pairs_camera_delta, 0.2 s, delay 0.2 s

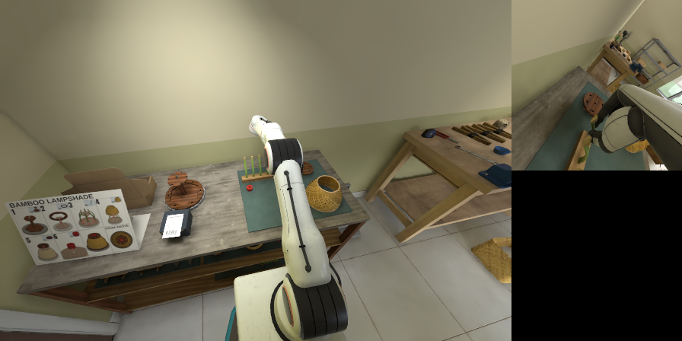R 159 -72 1058, 7 75 66, 98 -18 11, 0, tips 21 52 176, 23 80 178, 9 61 102, -14 57 91, -30 56 81. Base. Camera 823, 0 -71 -71

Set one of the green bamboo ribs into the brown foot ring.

position x=-1 y=-18 z=-18 rotation rx=-0.2 ry=-0.4 rz=-0.1 thumb thumb_x=+1 thumb_y=+11 thumb_z=-3 index index_x=+2 index_y=-10 index_z=-3 middle middle_x=+0 middle_y=+0 middle_z=-7 ring ring_x=+0 ring_y=+1 ring_z=-6 little little_x=+1 little_y=+2 little_z=-5 | base forward=+0 left=+0 turn_left=+0.0
